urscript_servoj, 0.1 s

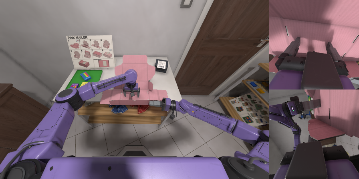R joints 42 70 105 111 2 -43 -18, 431 -115 58, 18 97 -14, 0 -14 -99, 0. L joints 75 17 95 78 -71 -106 90, 532 22 15, 0 0 -100, -8 -100 0, 94. Torso joints 700. Base. Head 0 52. Camera 122 -1 609, 62 0 -79, 0 -100 0
servoj([0.7278, 1.2286, 1.8289, 1.9399, 0.0338, -0.7458, -0.3135]) # right
rq_move(255) # right
servoj([1.3120, 0.2915, 1.6509, 1.3626, -1.2333, -1.8414, 1.5698]) # left
rq_move(1) # left
set_torso([0.700])
set_base([0.000, 0.000, 0.0000])
set_head([-0.0010, 0.9087])

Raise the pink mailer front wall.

servoj([0.8602, 1.1852, 1.7730, 1.8830, -0.0997, -0.7172, -0.1578]) # right
servoj([1.2945, 0.2888, 1.6459, 1.3483, -1.2486, -1.8254, 1.5561]) # left
rq_move(0) # left
set_base([0.000, 0.000, 0.0004])
